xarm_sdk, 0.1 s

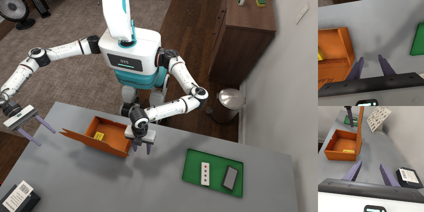R 644 -237 158, 30 78 -55, 95 -25 17, 70. L 557 232 105, 23 1 -97, -6 100 0, 57. Base. Camera 731 399 934, -46 -17 -87, -29 96 -3
right.set_servo_cartesian([644.2, -236.7, 157.5, 163.1, -54.9, 89.5])
right.set_gripper_position(467)
left.set_servo_cartesian([557.1, 232.3, 104.6, 180.0, 13.3, -176.8])
left.set_gripper_position(378)
base.move(0.0, 0.0, 0.0)

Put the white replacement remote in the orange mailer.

right.set_servo_cartesian([644.1, -236.4, 157.3, 163.0, -54.9, 89.4])
left.set_servo_cartesian([558.6, 284.0, 103.8, 180.1, 13.8, -175.9])
base.move(0.0, -0.1, 0.0)
